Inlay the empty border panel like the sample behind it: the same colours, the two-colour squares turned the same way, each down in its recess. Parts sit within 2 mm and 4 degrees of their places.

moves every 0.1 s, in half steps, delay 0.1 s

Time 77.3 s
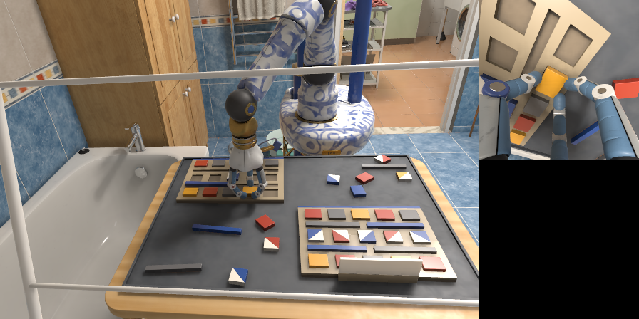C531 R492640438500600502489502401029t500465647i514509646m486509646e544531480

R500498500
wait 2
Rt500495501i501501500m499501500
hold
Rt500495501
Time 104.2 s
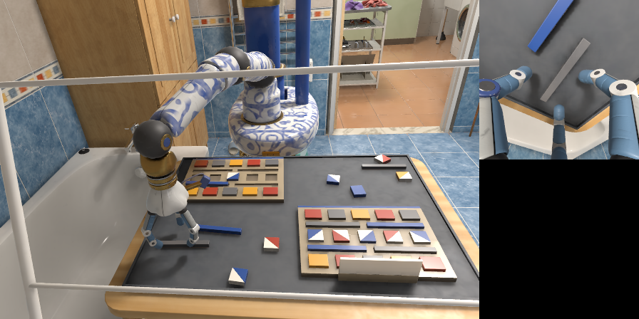C531 R449637397500600500497500400068t500451647i533519647m465520647e488562468

R500500500t500512500i495497500m505497500
Rt500513500m504497500
Rt500503499m503498499
Rt500507497i489494496m512493496
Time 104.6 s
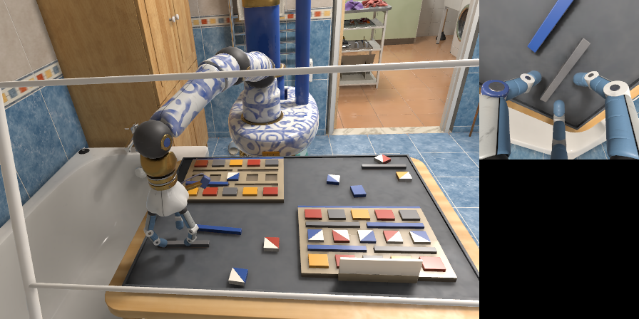C531 R449638397500600500497500400049t500465647i527515647m473515647e488562468

Rt500504500i499500500m501500500
Ri502501501m498501501
Ri505503502
Rt500501500
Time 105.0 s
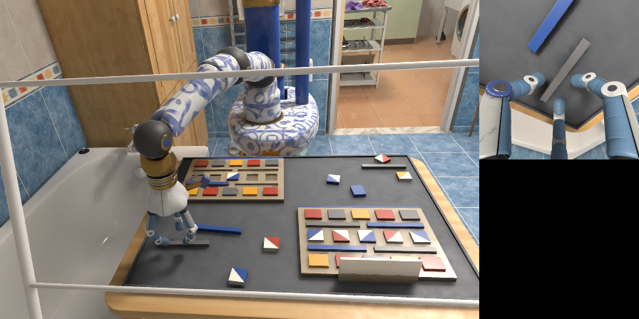C531 R449637397500600500497500400042t500469647i524514647m476514647e488562468

hold
Rm499501500
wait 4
R495520498500504500500t500506500i495497500m505497500
R492536496500508500500t500511500i490494500m510494500
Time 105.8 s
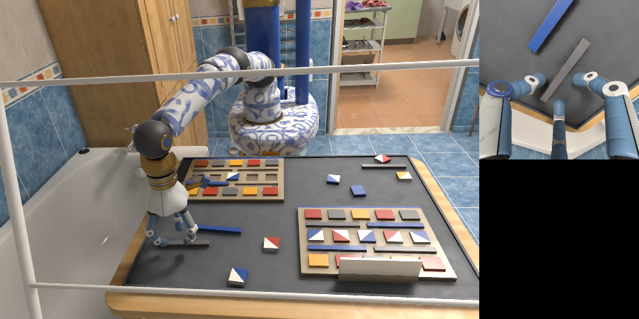C531 R449638397500600500497500400044t500470647i526515647m474515647e488562468

R492530496500508500500t500512500i489494500m511494500
R497510499t500502500i497498499m503498499
Rt500504499i494497498m506497498
Rt500504499i495497498m505497498
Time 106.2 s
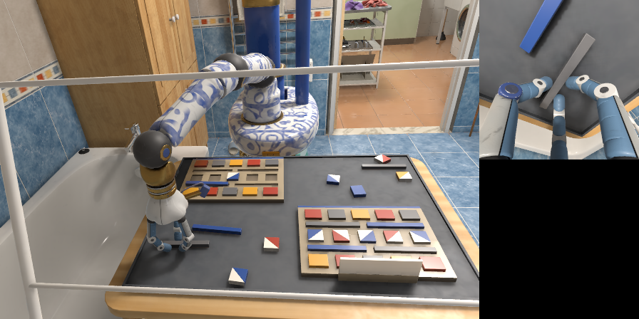C531 R448643396500600500492500400024t500480647i517510647m483510647e487566467

Rt500505499
hold
R501496502t500503499
R502482506e511486502
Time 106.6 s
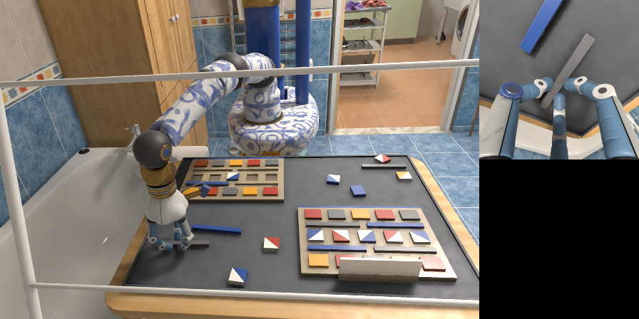C531 R448643396500600500492500400017t500482646i513508646m486509646e487566467

R503466516i498498499m502498499
R506460540
R510462569499500498500
R518474598
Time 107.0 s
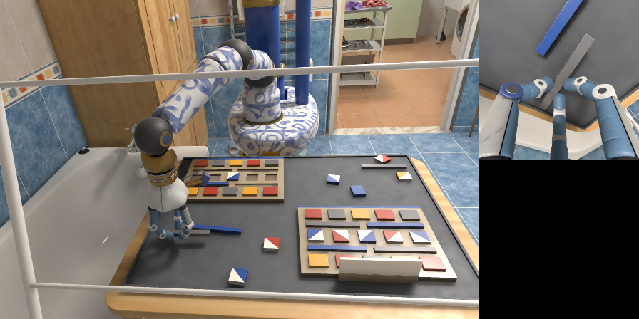C531 R449636402500600500492500400017t500482647i513508646m487508646e490558469

R522490620501502497500
R523498630
R522498634503502497500e531418568
R522498632
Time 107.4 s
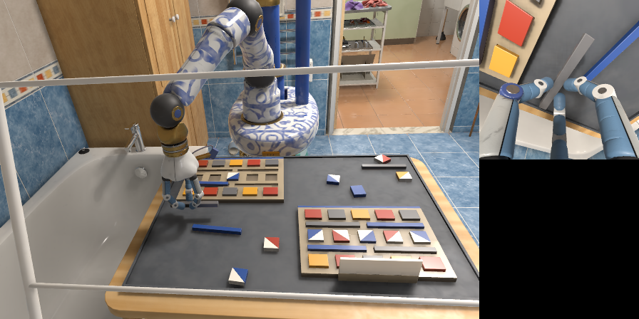C531 R453634427501600499491499400017t500482647i513508646m487508646e498536481

R522500632503502497500
R522500632
R520500629501502497500
R517502613
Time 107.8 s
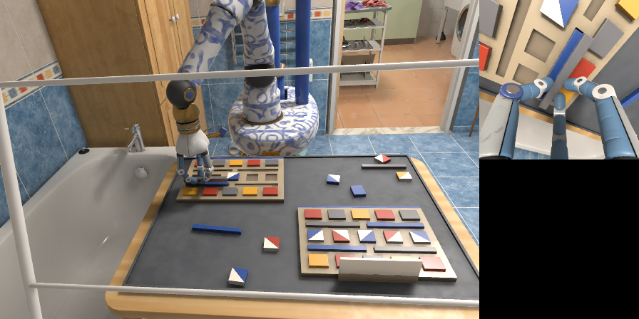C531 R459634454503600499490499400017t500482647i513508646m487508646e502521497

R513506591504502499500
R509512561504502499500
R503518533
R500514513
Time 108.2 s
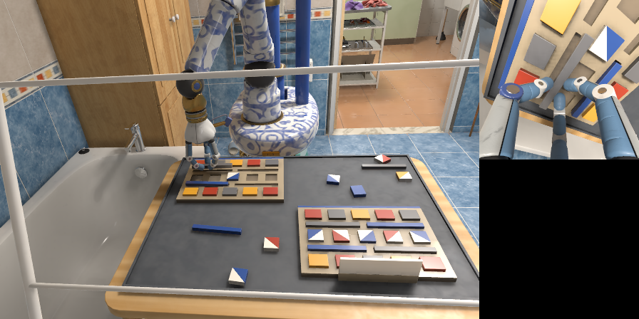C531 R461636471504600499489499401017t500482647i513508646m487508646e501515509

hold
R500500500
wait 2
R497504499503500501500
R497506497505500502500
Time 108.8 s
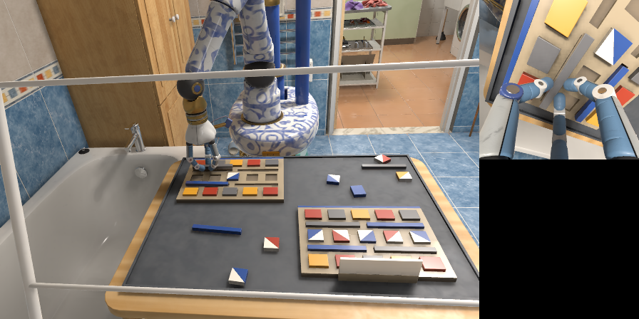C531 R462637472504600499489500401017t500482647i513508646m487508646e501515508

R496508495505500502500
R499506498
R500506500
hold
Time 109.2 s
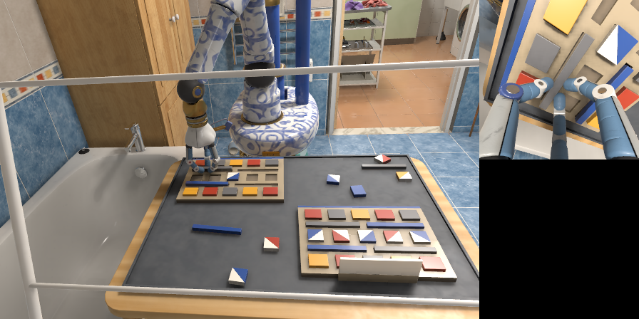C531 R461639471503600502489503401017t500482647i513508646m487508646e501516505

R500502500
hold
hold
hold
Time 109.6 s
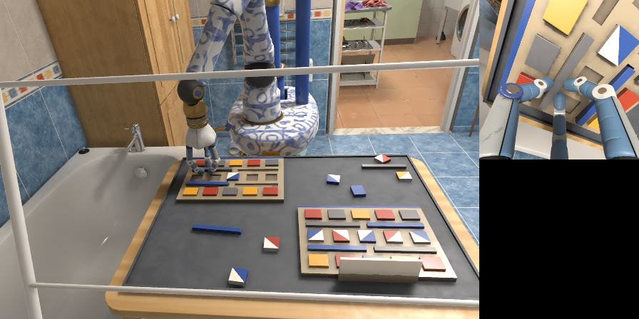C531 R461640471503600502489503401017t500482647i513508646m487508646e501516505

Rt500499500i501501500m499501500
hold
Rt500498500
Rt500498500i501500500m499500500
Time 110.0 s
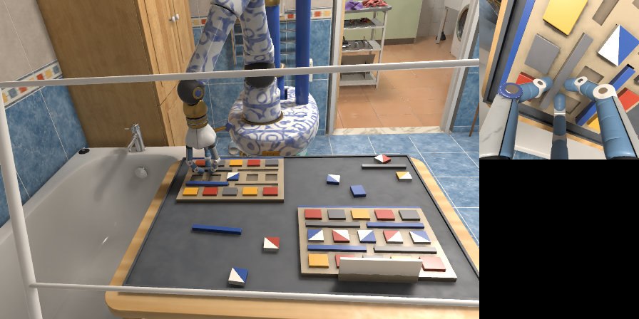C531 R461640471503600502489503401019t500481647i514509646m486509646e501516505

Ri502500500m499500500
Rm498500500
hold
Ri501500500
Ri501501500m499501500
Rm499501500
Ri501501500
Ri501500500m499500500
R500498500i510505501m490505501
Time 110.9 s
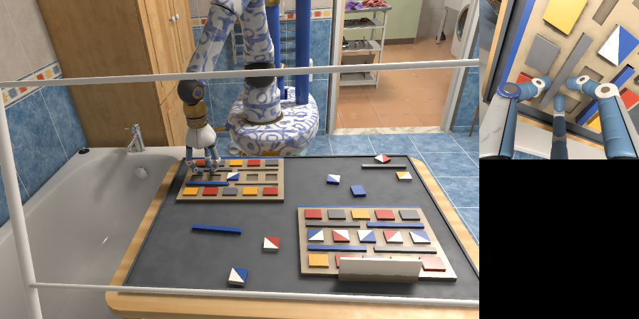C531 R461640471503600502489503401024t500479647i516510646m483510646e501516505

R500488500
R501476496
R504476482500502500500
R509484459m499501500
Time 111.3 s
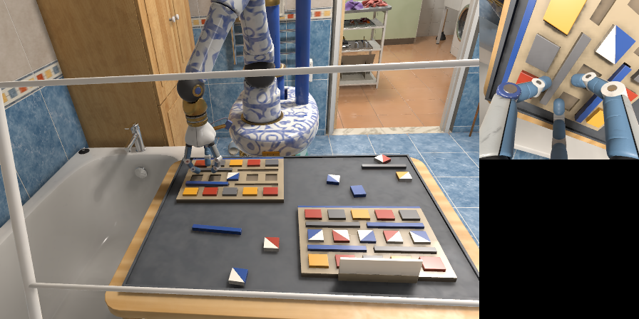C531 R461637471503600502489502401036t500479647i525514647m475514647e502516507

R515494429500504500500e519518464
R520498406498504501500
R525500387498504501500
R527500380498506501500
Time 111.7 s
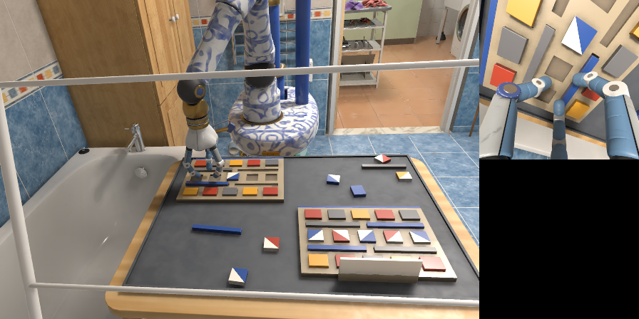C531 R464635458502600502486502401038t500479647i526515647m474515647e505519500

R526500376499506503500
R527500374497506503500
R526500376496506501500
R525500379496506501500
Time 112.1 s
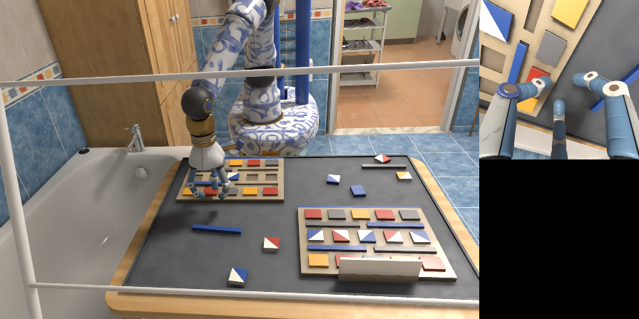C531 R469635432501600502482502402038t500479647i526515647m474515647e508529487

R522502395e506562447
R517504416496504501500
R510510445
R504514471
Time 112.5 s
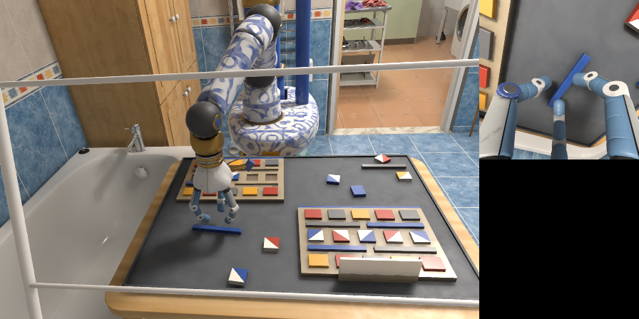C531 R473636410500600501479501402038t500479647i526515647m474515647e509542476

R502510487
hold
hold
hold
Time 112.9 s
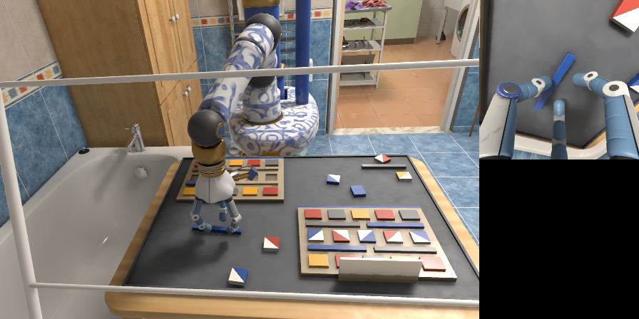C531 R474638406500600500478500402038t500479647i526515647m474515647e509545473

hold
Rt500491500
hold
hold
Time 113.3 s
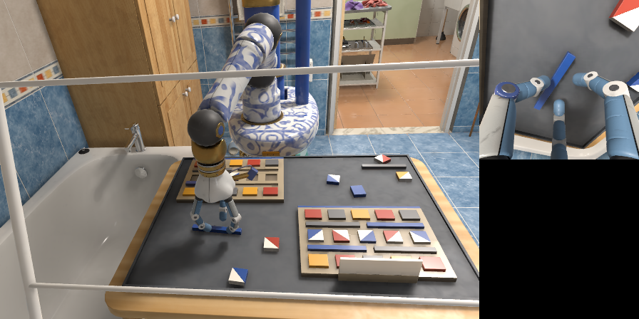C531 R474638406500600500478500402041t500475647i526515647m474515647e509545473

hold
hold
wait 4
R499518503t500506500i495497500m505497500
R499536503t500512500i490494500m510494500
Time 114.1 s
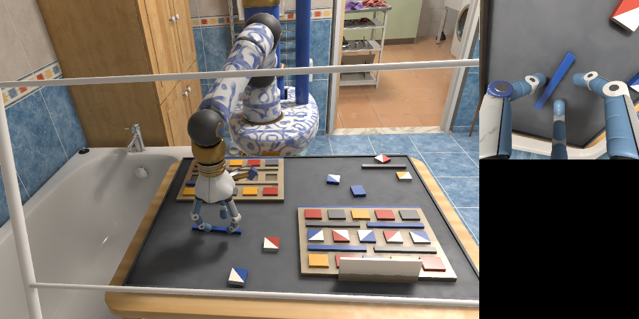C531 R474638406500600500478500402044t500470647i526515647m474515647e509545473

R499530503t500513500i489494500m510494500
Rt500503500i495497500m505497500
Rt500504498i495497498m505497498
Rt500504498i495497498m505497498
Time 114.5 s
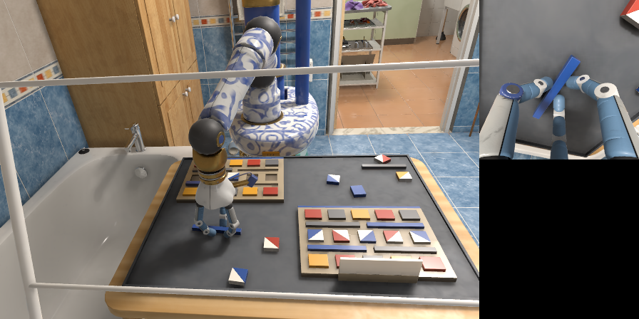C531 R474643406500600500478500402022t500482647i517510647m483510647e508547472

hold
hold
R501484504m502498499
R507468513
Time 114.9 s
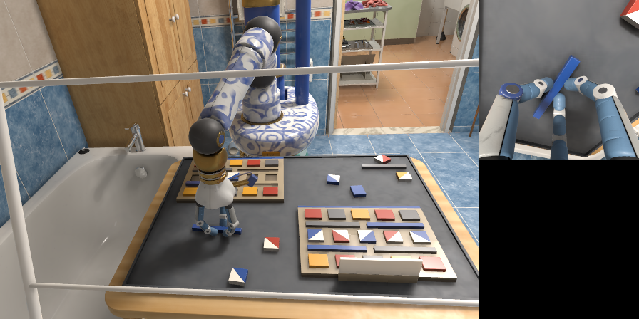C531 R474643406500600500478500402018t500483646i514509646m486509646e509547472

R516458533500498500500t500504499i499498499
R525458553
R536470576501496502500
R544486595501494504500
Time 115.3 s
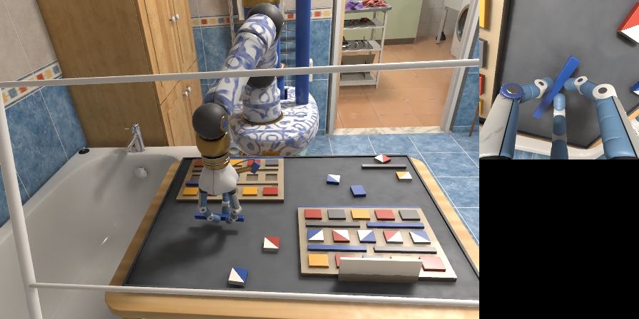C531 R477635412500600499479499402017t500483646i514509646m486509646e511538478

R550498605e539438569
R552500609503496501500
R554500610503494501500
R553498613503494503500
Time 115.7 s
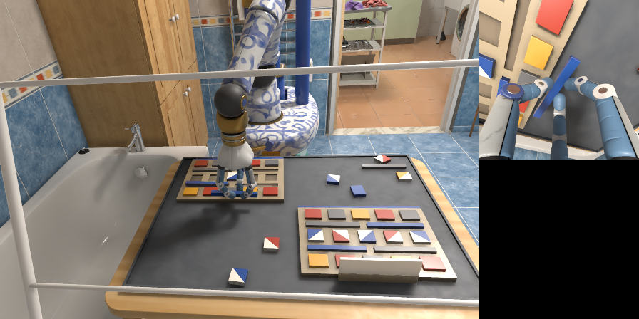C531 R487634433498600499483499402017t500483646i514509646m486509646e519525493

R552500611503494503500
R550500603503494503500
R543504591
R534508573503496501500
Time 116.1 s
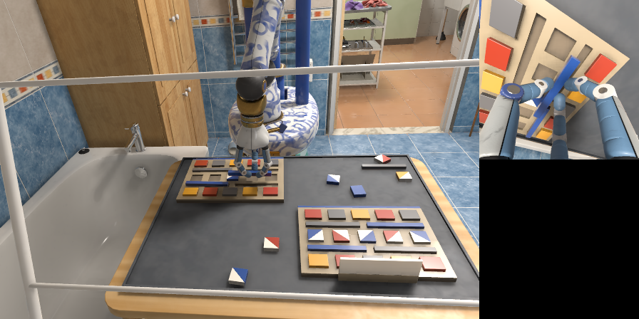C531 R498634455496600499487499401017t500483646i514509646m486509646e520514511

R521514546
R511516526
R505512509
hold
